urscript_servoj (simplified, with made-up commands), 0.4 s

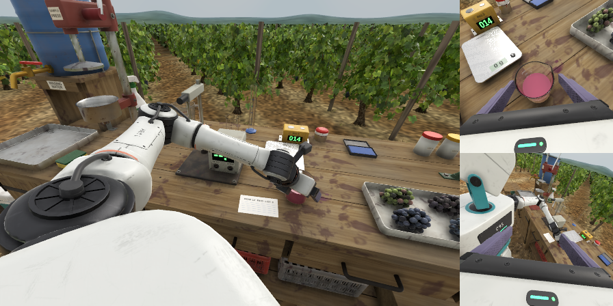R joints 87 41 -32 99 -44 89 -28, 331 -72 472, -22 87 -44, 95 29 9, 128. L joints 77 68 -95 112 -144 59 77, 564 371 33, 65 17 -74, 25 -97 0, 117. Torso joints 360. Camera 115 77 498, 42 72 -55, 86 -51 0
right: servoj([1.5108, 0.7101, -0.5543, 1.7350, -0.7605, 1.5552, -0.4862])
right: rq_move(0)
left: servoj([1.3417, 1.1932, -1.6642, 1.9601, -2.5107, 1.0360, 1.3428])
left: rq_move(21)
set_torso([0.360])

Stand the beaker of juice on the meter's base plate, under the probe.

left: servoj([1.3383, 1.1848, -1.6638, 1.9476, -2.5105, 1.0315, 1.3407])
left: rq_move(159)
